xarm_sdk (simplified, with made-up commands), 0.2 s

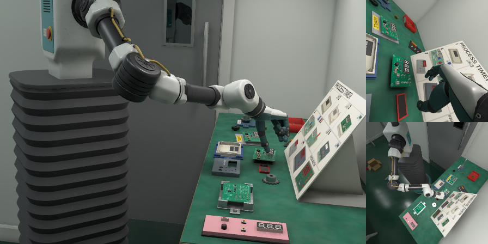R 448 -507 84, 28 -20 -94, 95 21 24, 65, tips 15 7 124, 24 87 125, 7 87 125, -10 40 66, -21 39 59. Base. Camera -470 -1443 464, 51 82 -25, 85 -52 4
arm.set_servo_cartesian([448.5, -506.5, 83.7, 165.9, 14.2, 98.8])
arm.set_gripper_position(577)
arm.move_thumb(14.8, 6.9, 124.0)
arm.move_index(23.9, 87.0, 125.4)
arm.move_middle(6.5, 87.1, 125.1)
arm.move_ring(-9.8, 39.9, 65.9)
arm.move_little(-21.1, 39.0, 59.3)
base.move(0.0, 0.0, 0.0)

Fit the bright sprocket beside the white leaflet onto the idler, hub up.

arm.set_servo_cartesian([447.8, -507.1, 83.6, 166.0, 14.3, 98.8])
arm.set_gripper_position(581)
arm.move_thumb(14.9, 7.0, 124.0)
arm.move_middle(6.4, 87.6, 125.3)
arm.move_ring(-9.9, 40.0, 65.4)
arm.move_little(-21.6, 39.1, 58.8)
base.move(-15.0, -0.8, -4.4)
